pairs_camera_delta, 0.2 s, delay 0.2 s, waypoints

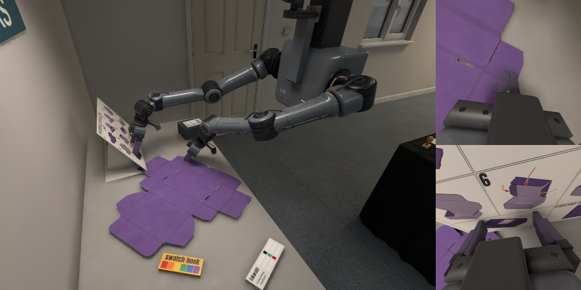R -426 4 1190, -35 85 38, -38 -51 77, 94. L -164 69 1239, -55 61 56, 25 -52 82, 0. Base. Camera 760, 2 -84 -55

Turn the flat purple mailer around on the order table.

R: position x=+0 y=+2 z=+1 rotation rx=-0.1 ry=+1.4 rz=+1.4 grip=-1 | L: position x=+7 y=+12 z=+6 rotation rx=-0.3 ry=+1.0 rz=-1.1 grip=+5 | base forward=+0 left=+0 turn_left=+0.0
